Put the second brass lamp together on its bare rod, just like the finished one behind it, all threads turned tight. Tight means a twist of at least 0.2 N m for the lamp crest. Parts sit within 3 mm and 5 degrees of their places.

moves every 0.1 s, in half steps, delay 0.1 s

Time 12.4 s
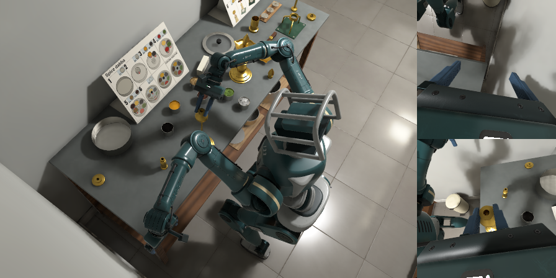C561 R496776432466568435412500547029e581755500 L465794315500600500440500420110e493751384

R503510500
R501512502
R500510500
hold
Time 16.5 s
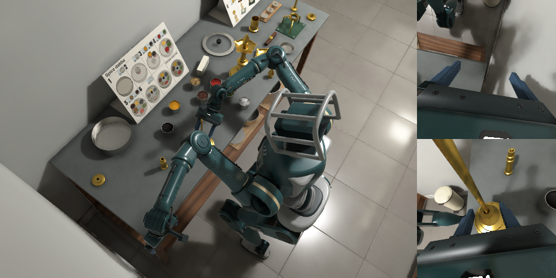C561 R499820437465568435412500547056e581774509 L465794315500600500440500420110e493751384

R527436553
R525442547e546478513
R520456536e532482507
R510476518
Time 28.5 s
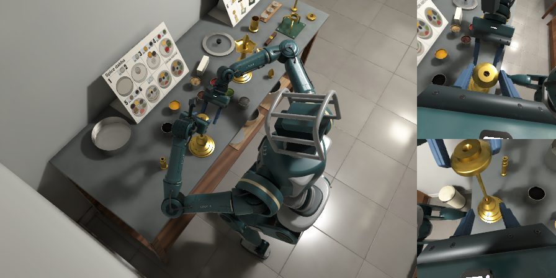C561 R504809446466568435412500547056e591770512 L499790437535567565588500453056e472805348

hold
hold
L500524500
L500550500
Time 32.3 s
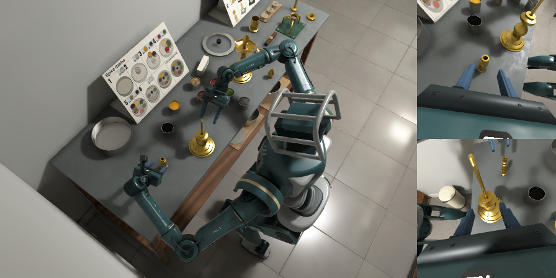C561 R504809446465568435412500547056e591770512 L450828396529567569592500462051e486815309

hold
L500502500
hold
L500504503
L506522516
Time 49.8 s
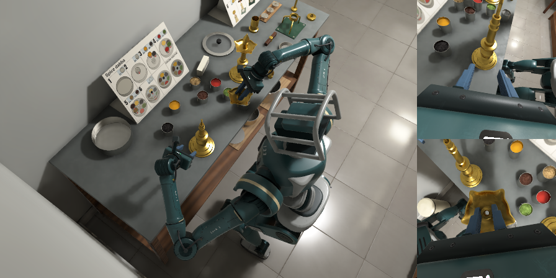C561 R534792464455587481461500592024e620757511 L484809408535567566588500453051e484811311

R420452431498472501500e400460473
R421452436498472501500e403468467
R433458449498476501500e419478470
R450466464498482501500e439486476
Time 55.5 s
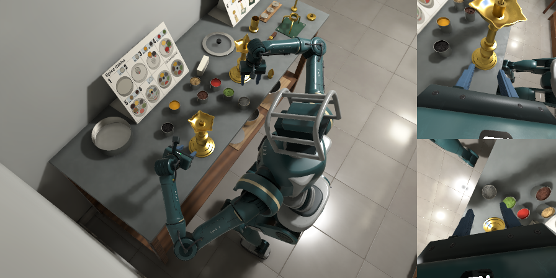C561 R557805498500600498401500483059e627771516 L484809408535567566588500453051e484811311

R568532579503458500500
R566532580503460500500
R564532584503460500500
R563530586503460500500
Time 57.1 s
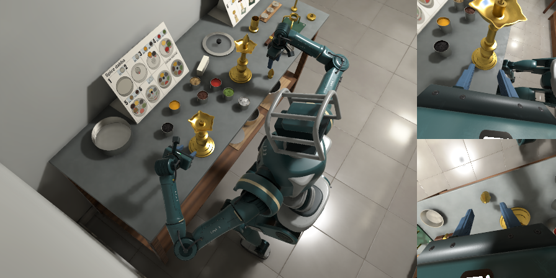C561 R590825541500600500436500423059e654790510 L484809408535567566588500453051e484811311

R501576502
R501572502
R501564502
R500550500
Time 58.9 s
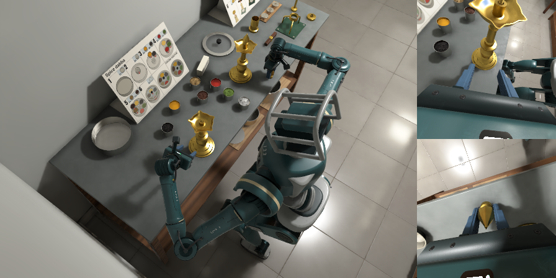C561 R590845542500600500436500423031e657792509 L484809408535567566588500453051e484811311

R497456497
R489432481500496500500
R474424454500490500500
R461430430500486500500
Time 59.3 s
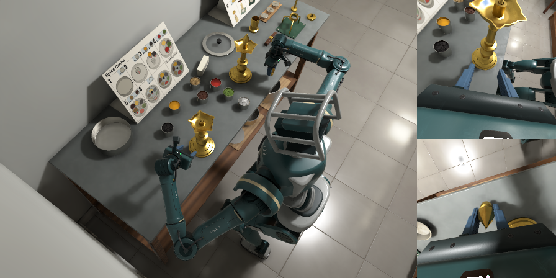C561 R587834537500600500439500421031e656791509 L484809409535567566588500453051e484811311

R457444419500484500500
R453452411500484500500e471476515 Le500502500
R452454410499484498500e462468517
R450454411497482500500e455466518
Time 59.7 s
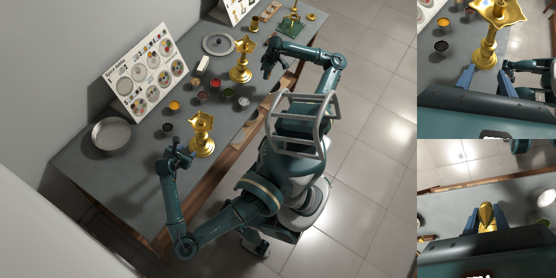C561 R577822519500600501448501414031e649786512 L484809409535567566588500453051e484811311

R452456410497482500500e449466517
R449454410498484501500e441462517
R447452411500484500500e434456515
R445450415500484500500e424450510
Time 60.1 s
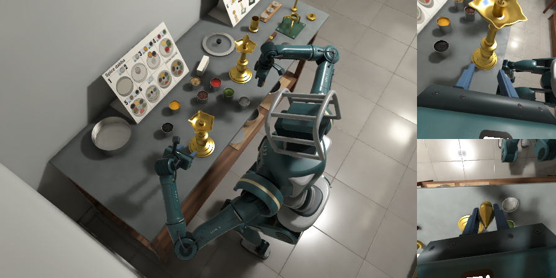C561 R567813500500600501460501408031e637778516 L484809409535567566588500453051e484811311

R444448416498484501500e419446504
R439446420498486501500e416444498
R436446423497486500500e411442489
R435444427497488500500
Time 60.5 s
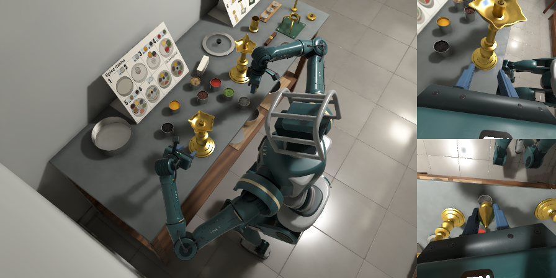C561 R554802483500600500470500405031e619766515 L484809409535567566588500453051e484811311

R433440431498488501500
R431440435501490502500
R430440436500490500500e414450458
R427444439500490500500e419452451
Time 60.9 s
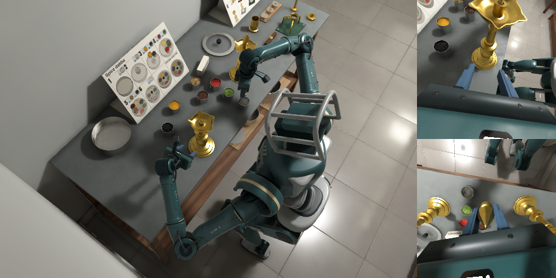C561 R540789468501600500478500402031e599755508 L484809409535567566588500453051e484811311

R424448439498490501500e419460446
R420456437498490501500e419468440
R416466435500488503500e417476434
R414476434501488502500e418482428
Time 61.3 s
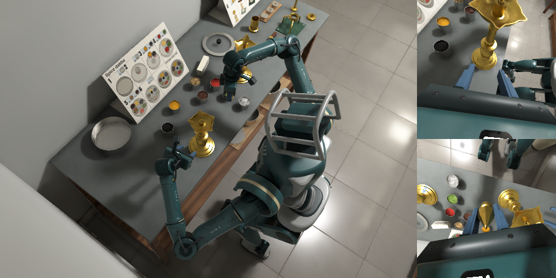C561 R523779455501600500486500401031e581748495 L484809409535567566588500453051e484811311

R413486435500488500500e419492424
R411496436500488500500e424500420
R410504438500486503500e427508415
R418510444500488503500e437512420
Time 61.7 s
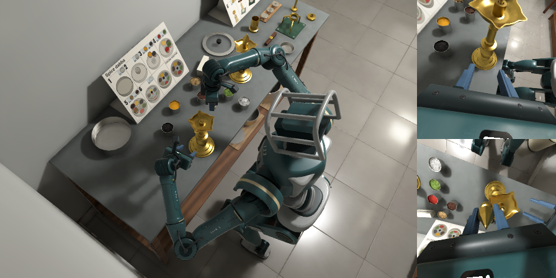C561 R504778441501600500495500400031e564747477 L484809408535567566588500453051e484811311

R434512457500490503500
R458508473
R481504490501498502500
hold
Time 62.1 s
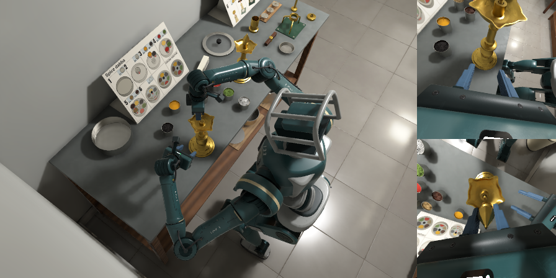C561 R494780434500600500500500400031e557749466 L484809408535567566588500453051e484811311

hold
hold
hold
R506500500
R511502501
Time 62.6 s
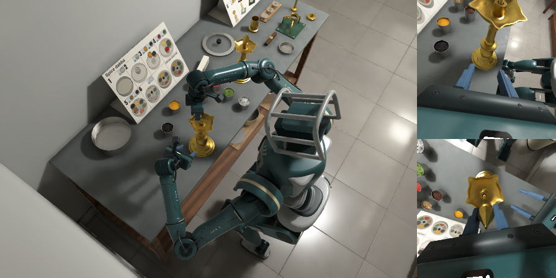C561 R494780434500600500500500400031e557749467 L484809408535567566588500453051e484811311

R514504501
R514504501
R511506501499500498500
R508508501
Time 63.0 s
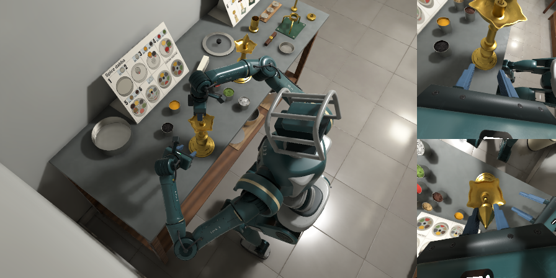C561 R497781434500600500500500400031e558749470 L484809408535567566588500453051e484811311

R506510500
R503510500
R500512500
R500512500
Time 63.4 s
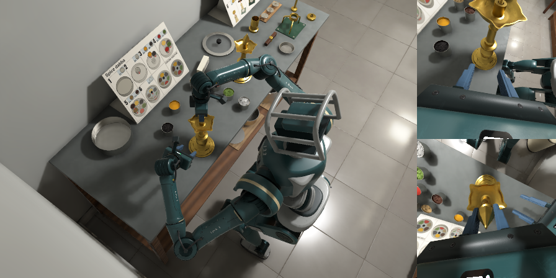C561 R498784434501600500500500400031e558750472 L484809408535567566588500453051e484811311

R500512500
R500514500
R500514500
R500512500
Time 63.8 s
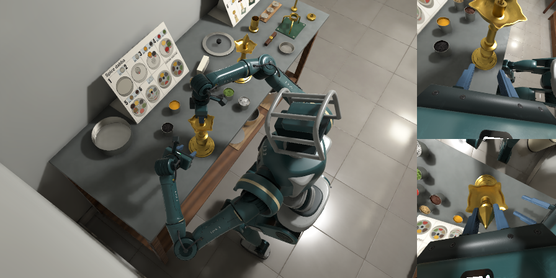C561 R498787434501600500500500400031e558752473 L484809408535567566588500453051e484811311

hold
hold
R503498500
hold
hold
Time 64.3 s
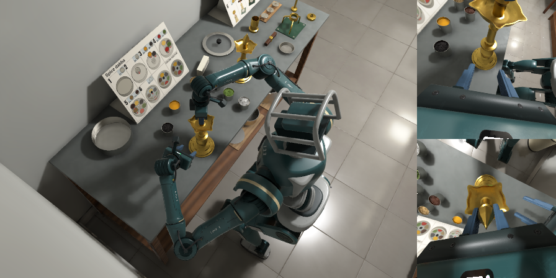C561 R498788434500600500500500400031e558752474 L483809408535567566588500453051e484811311

R503500500500546500500
R501500502500592500500e512482495
R502500499500610500500
R502500499502614499500
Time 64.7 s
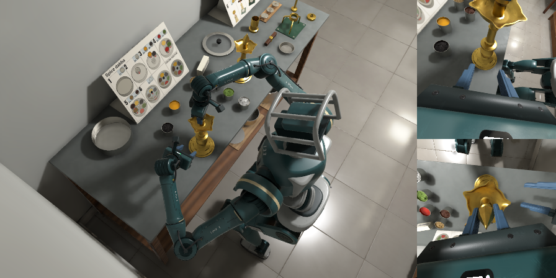C561 R498788435500600499449500414031e560749473 L484809408535567566588500453051e484811311

R502500499502614499500e511478488
R502500499502612499500
R502500499502612499500
R500500497502612499500e511476480
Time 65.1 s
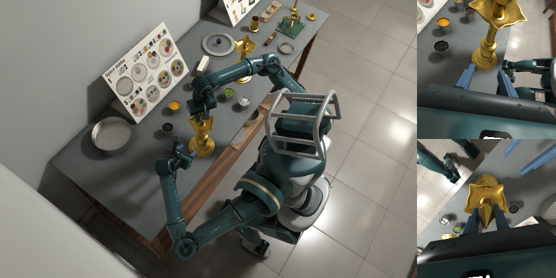C561 R498788435500600499402499480031e562745471 L484809409535567566588500453051e484811311

R499500498502612499500
R499500498502612499500
R499500498500612497500e509478477
R497500497500614497500
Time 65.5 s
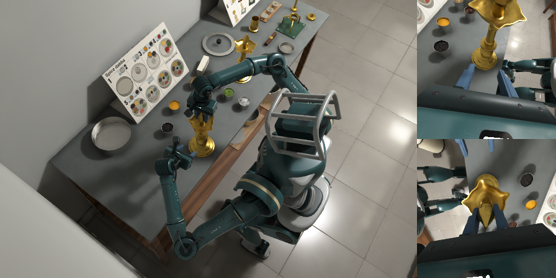C561 R498788435500600499419500559031e565740467 L484809409535567566588500453051e484811311

R496500498502614499500
R496500498502612499500
R494500500500612500500e511480470
R496500501501612502500
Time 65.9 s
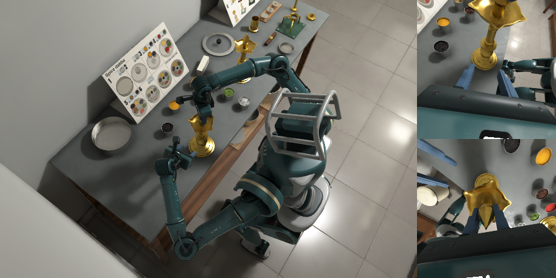C561 R498788434501600499489501599031e567736461 L484809408535567566588500453051e484811311

R496500501501614502500
R494500502503614500500e503492482
R494500502503612500500e498500494
R495500504503612500500e497502500
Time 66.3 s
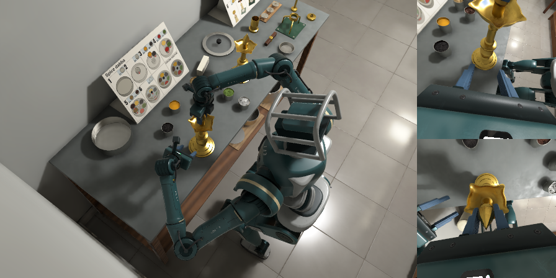C561 R498788434500600499566501575031e569733458 L484809408535567566588500453051e484811311

R495500504503614500500
R497500505502614499500e499498493
R497500505502612499500e496502501
R497500505503612497500e496502501
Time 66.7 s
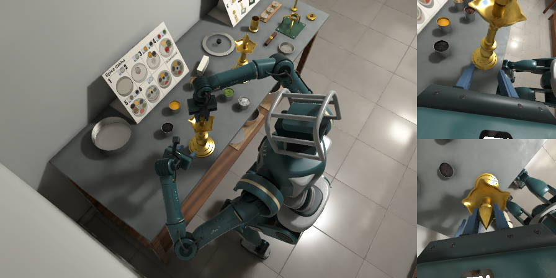C561 R498788434500600499600500501031e569733457 L484809408535567566588500453051e484811311

R498500504503614497500e497502497
R500502506502606499511
R500502506502568499500
R500502500500518497500
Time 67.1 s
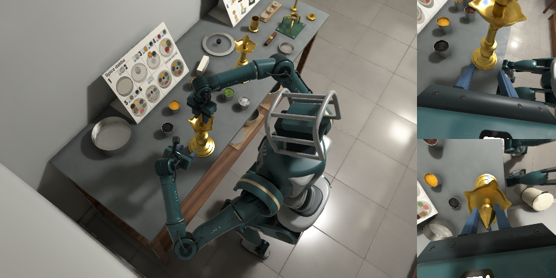C561 R498788435500600500576500435042e569732456 L484809409535567566588500453051e484811311

R499500498499458498500
R500500500500410500500
R501500502500390500500
R500500500500388500500
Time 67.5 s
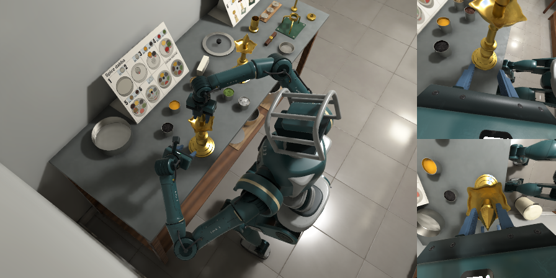C561 R498788434500600500600500493042e568735460 L484809408535567566588500453051e484811311

R500500500498388501500
R500500500498388501500
R500500500500388500500e489518520
R500500500500388500500
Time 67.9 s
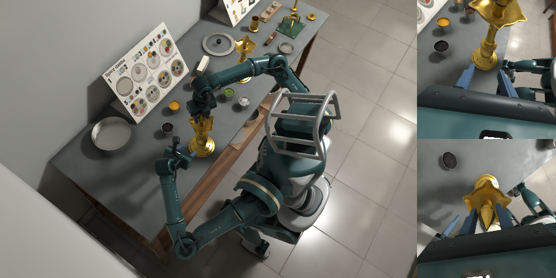C561 R498788434500600500572500569042e565739466 L484809409535567566588500453051e484811311

R500500500497388500500
R500502500497386500500
R500502500500388500500
R502500499501388502500e491516511
